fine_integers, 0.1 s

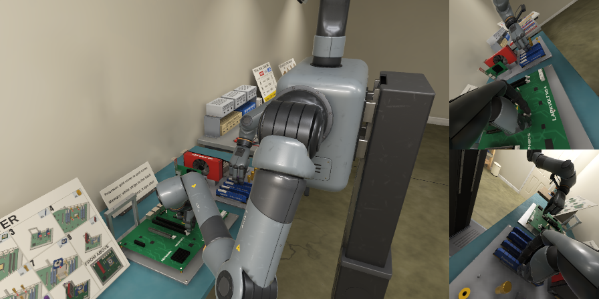R 355 -297 40, 0 0 -100, 5 100 0, 1, tips 16 39 123, 24 56 125, 6 56 124, -13 40 63. L 397 51 50, -1 0 -100, -30 95 0, 0, tips 17 -37 124, 24 -56 125, 6 -44 75, -13 -40 67. Base. Camera -32 741 702, 37 -83 -43, -91 -41 0
35476,-29659,3966,-819,-31373,-21,58,1636,3860,12324,2427,5569,12457,560,5568,12407,-1319,4023,6279,39709,5107,4981,4754,-31000,-41,0,1673,-3654,12351,2434,-5646,12453,560,-4390,7541,-1309,-4017,6703,0,0,0

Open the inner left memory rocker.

35477,-29775,4653,-843,-31346,41,0,1979,6336,11263,2329,4293,11949,560,4388,11888,-1319,4023,5979,39714,4999,3571,4758,-30999,-51,0,1629,-3596,12363,2441,-5653,12453,560,-4394,7569,-1309,-4000,6740,1,-1,-1
